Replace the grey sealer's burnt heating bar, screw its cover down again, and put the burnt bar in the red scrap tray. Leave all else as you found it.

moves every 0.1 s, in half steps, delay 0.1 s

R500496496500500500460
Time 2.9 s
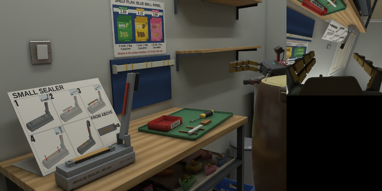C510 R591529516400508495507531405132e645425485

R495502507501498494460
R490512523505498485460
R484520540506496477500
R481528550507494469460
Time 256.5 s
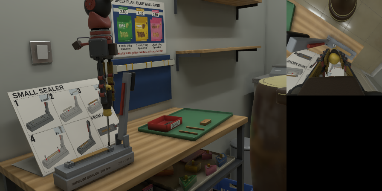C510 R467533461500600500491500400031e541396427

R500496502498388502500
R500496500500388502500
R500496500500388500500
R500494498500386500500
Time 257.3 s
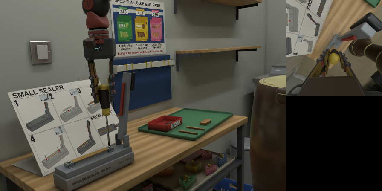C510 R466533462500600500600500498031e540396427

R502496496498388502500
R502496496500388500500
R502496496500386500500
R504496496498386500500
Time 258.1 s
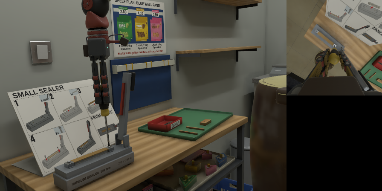C510 R466533461500600500493500600031e540396427

R506496497498386500500
R506498497498388500500
R506496499498388502500
R506494499498388502500
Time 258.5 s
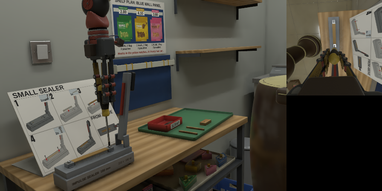C510 R466533460501600500421501562031e540396426

R508496499500394502500
R506500499500432500500
R504502498500482500500
R500502498500544500500
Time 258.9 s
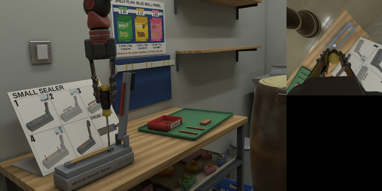C510 R467533460500600500400500496031e541396426

R500502498502588500500
R500500498502610500500
R500500500502614500500
R500500500500614502500
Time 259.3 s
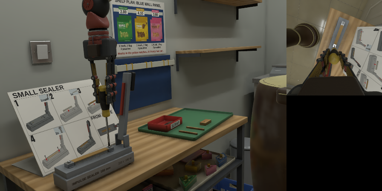C510 R466534460501600500411500546031e540396426

R500500502502614502500
R502500502502614500500
R500500502502614500500
R502500502502616500500
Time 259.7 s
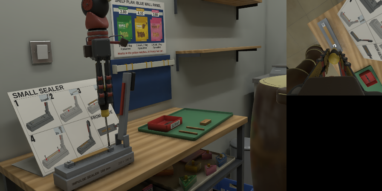C510 R466534460500600500474500597031e539397427

R502500502502616500500
R504500502502614502500
R504500502502614502500
R504500502502614500500
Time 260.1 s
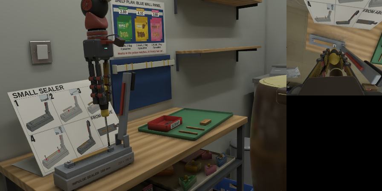C510 R465534461500600500554500584031e539397427

R504500504502614500500
R506500501502614500500
R508500501502616502500
R508500499502614502500
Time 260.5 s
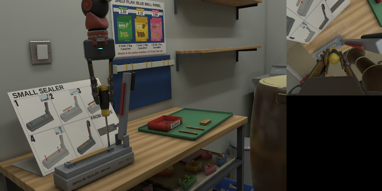C510 R466534462501600500599499517031e539397427

R508500499502614500500
R506500499502614500500
R506500499502614500500
R506500497502616500500
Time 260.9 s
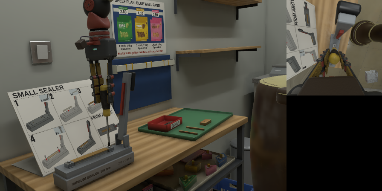C510 R467534462500600500579500438031e540397427

R506500495502616500500
R506500495502614500500
R506500495502606500500
R506500497502568500500
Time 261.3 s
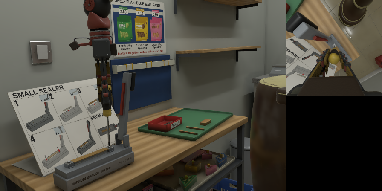C510 R467534461500600500507500400031e540397427

R504500498500526500500
hold
Re488498505
hold
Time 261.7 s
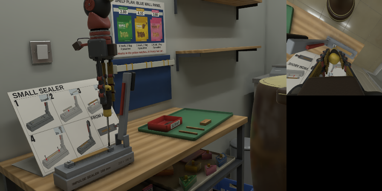C510 R467534461500600500477500403031e540397427

hold
R504496500
R504492500500494502500
R504492500500460502500
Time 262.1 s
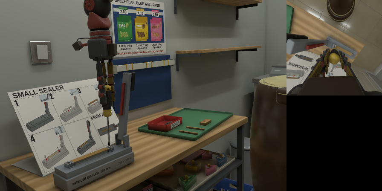C510 R467534461500600500477500403031e540396427

R502492500500420500500
R500496502500400500500
R500496502498398500500
R500496502498398500500
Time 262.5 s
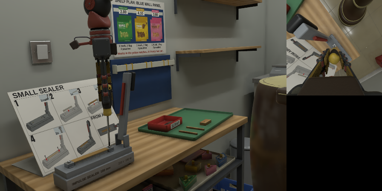C510 R467533462500600500526500403031e540396427

R500494500498396502500
R500496498498396502500
R500496498500398502500
R500496498500398500500
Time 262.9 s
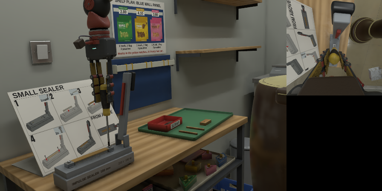C510 R466533462500600500585500448031e540396427

R500496498500398500500
R500496498498396500500
R502496498498396500500
R502494498498398500500
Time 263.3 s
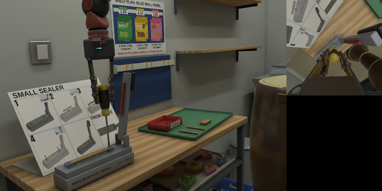C510 R466533462500600500598500521031e540396427

R504496496500398502500
R504496496500396502500
R503496494498396500500
R502496496500398500500
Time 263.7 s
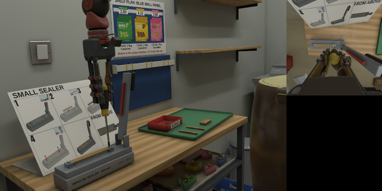C510 R466533461500600500556500583031e540396427

R502498496500404500500
R504500498500440500500
R504504500500484500500
R504504502500538500500
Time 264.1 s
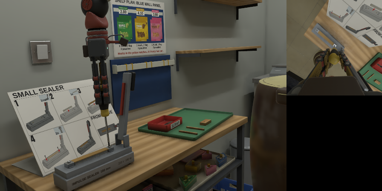C510 R465533460500600500496500600031e539396427

R504504502502578500500
R504502502502598500500
R504502502502602500500
R504502502502602500500
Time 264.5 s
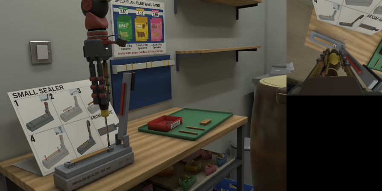C510 R465534461500600500540500592031e539397427

R506502501502602500500
R506502501502604500500
R506502501502604500500
R506502501502602500500
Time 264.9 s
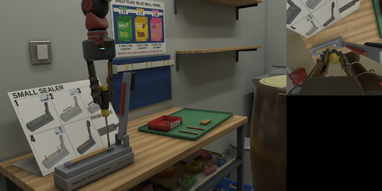C510 R466534462500600500592500540031e539397428

R508502499502602500500
R508502499502602500500
R508502499502602500500
R508502497502602500500
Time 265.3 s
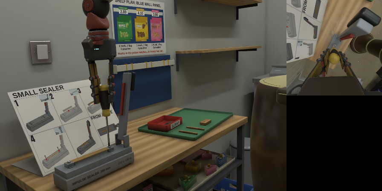C510 R466534462500600500595500467031e539397428

R506502497502604500500
R506502497502604500500
R506502497502604500500
R506502495502604500500
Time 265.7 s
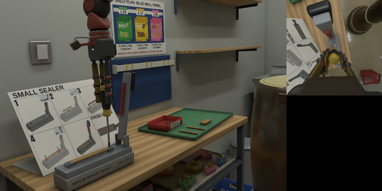C510 R467534462501600500548500412031e540397428

R506502495502598500500
R506502495502564502500
hold
R504502500500510500500
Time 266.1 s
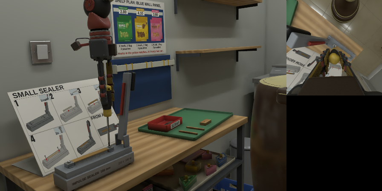C510 R467534461500600500489500401031e540396427

R502502500500506500500
hold
hold
R504502500500496502500
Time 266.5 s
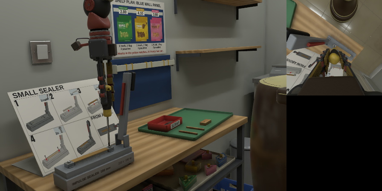C510 R467534461501600500487500401031e540396427

R504500500500490502500
R504492500
R508484497502496504500
R527480487507494513500
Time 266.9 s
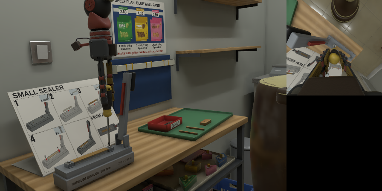C510 R467534461500600500492500400031e540396427

R550480475515490527500
R575486463517488532500
R586490455517486532500
R592502453517486532500
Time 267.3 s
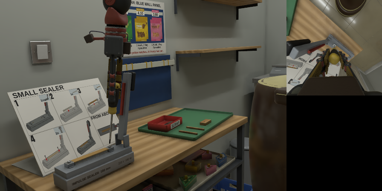C510 R476531457483598508497508400031e554386421

R594512455517488530500
R602520472521490528500
R608522493525490526500
R609522522530492521500
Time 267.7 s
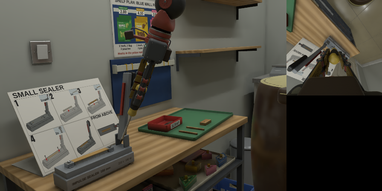C510 R496533448460590519503522403031e572381413

R603522546534492519500
R592522561535496513500
R581524570539498508500
R572526575540500502500
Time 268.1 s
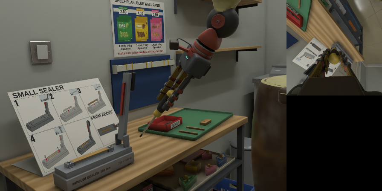C510 R517539456446576535505544411031e578385416

R564526580540502498500
R557518589535502491500
R550512596528502483500
R544510600522502480500
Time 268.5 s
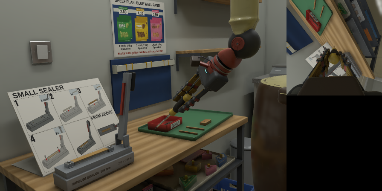C510 R531544473446564554506567426031e577396427

R542512600520502478500
R544516600520502478500
R542516600518502478500
R536506603508500475500
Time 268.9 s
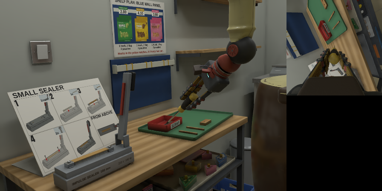C510 R540548494455563564516576437031e579400438

R529494608497498470500
R521484612487496467500
R517480613479496468500
R515478613475494470500
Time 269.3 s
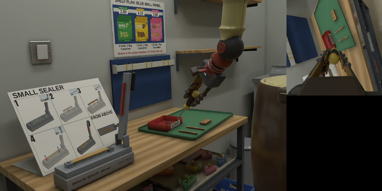C510 R546549516468571562533570437031e583399445

R515480613473492472500
R517482613473490474500
R515484611472490477500
R517490611470490479500
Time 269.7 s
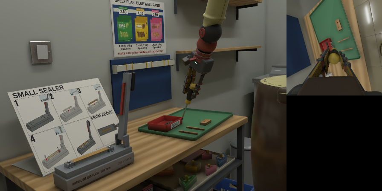C510 R549545540482587545550548427031e583397455

R519496609470488481500
R516508599470488483500
R511514589471488487500
R501516574471488489500
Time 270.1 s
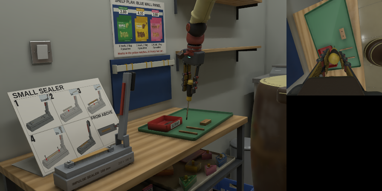C510 R552546563493597521561521424031e582407474

R494514561473488489500
R493514535481492492500
R497512510
R500504496
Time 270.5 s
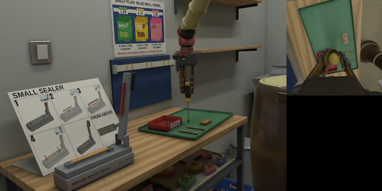C510 R552550577500600500568500427031e578426489

hold
hold
hold
R500502500498500500507
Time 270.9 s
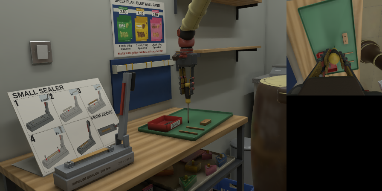C510 R552550577500600502568501427031e578426489

R502504498
R506504499
R513504505
R526508520500500500500
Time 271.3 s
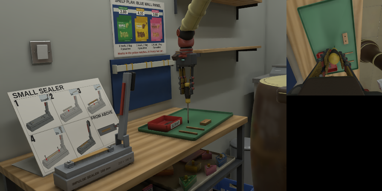C510 R552550577500600501568501427032e578427490

R540512536
R553522547
R561532552
R563546552
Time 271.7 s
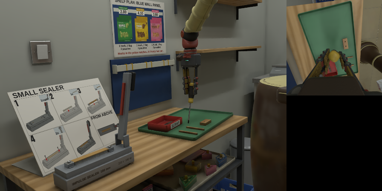C510 R559552585500600500568500427032e582433494

R561554550
R553564545
R546570540
R539574532
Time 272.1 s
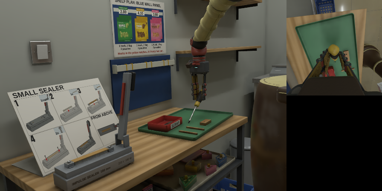C510 R572564596500600499568500427032e588449502

R531574525
R522568516
R515560511
R509544505
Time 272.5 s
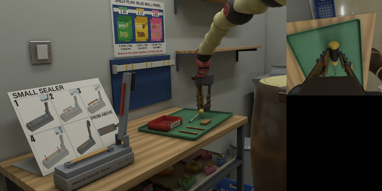C510 R578580602500600499568499427032e591468506

R504528500
R500510496502500500500
R500506496
hold
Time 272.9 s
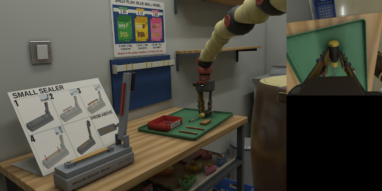C510 R580586604500600500568500427032e592476507

hold
R500504496500500500516
hold
hold
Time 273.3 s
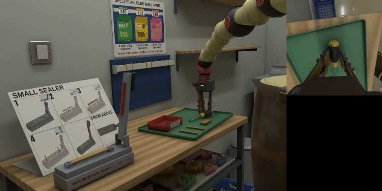C510 R579586604500600500568500427032e592478507

hold
hold
R501498492
hold
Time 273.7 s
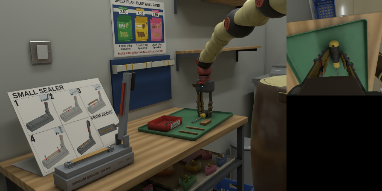C510 R579587604500600500568500427046e592478507

hold
hold
hold
R499470494500500500522
